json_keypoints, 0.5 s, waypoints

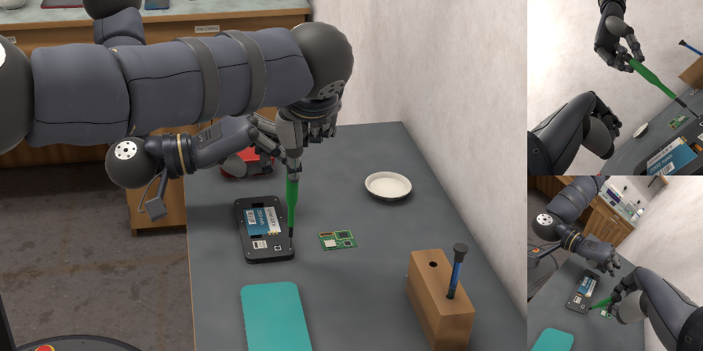R 495 -148 1022, 2 3 -100, -9 100 3, 2, tips 17 35 124, 17 59 125, 6 45 63, -10 43 56, -22 42 50. L 484 -37 959, 84 25 -49, -51 3 -86, 0, tips 21 -44 80, 18 -48 125, 6 -43 74, -10 -40 67, -22 -39 60. Base. Camera 509 -868 1489, -6 83 -56, 100 7 -1
{"right": {"points": [492.4, -152.0, 1141.9, 496.2, -159.1, 1021.7, 494.2, -137.2, 1022.3], "thumb": [16.7, 34.9, 123.9], "index": [16.7, 58.7, 124.9], "middle": [6.4, 45.1, 63.0], "ring": [-10.3, 43.0, 55.8], "little": [-22.1, 42.1, 50.4]}, "left": {"points": [384.0, -66.8, 1017.6, 479.3, -37.0, 950.3, 489.5, -37.6, 967.5], "thumb": [20.9, -44.3, 80.4], "index": [17.6, -47.9, 124.6], "middle": [6.0, -43.4, 74.3], "ring": [-10.1, -39.8, 66.6], "little": [-22.3, -38.7, 59.9]}, "base": [0.0, 0.0, 0.000]}

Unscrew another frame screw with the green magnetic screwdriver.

{"right": {"points": [493.6, -152.2, 1138.9, 499.8, -156.1, 1018.7, 488.9, -139.4, 1019.3], "thumb": [19.8, 61.0, 112.8], "index": [20.8, 32.3, 112.5], "middle": [6.3, 45.1, 63.0], "ring": [-10.6, 42.4, 55.6], "little": [-21.7, 42.2, 50.4]}, "left": {"points": [384.7, -66.9, 1017.6, 480.0, -37.1, 950.3, 490.2, -37.6, 967.4], "thumb": [21.0, -44.0, 79.8], "index": [17.2, -47.6, 124.3], "middle": [6.3, -43.5, 75.5], "ring": [-10.1, -39.9, 66.5], "little": [-22.1, -38.9, 60.0]}, "base": [0.6, 0.0, 0.001]}
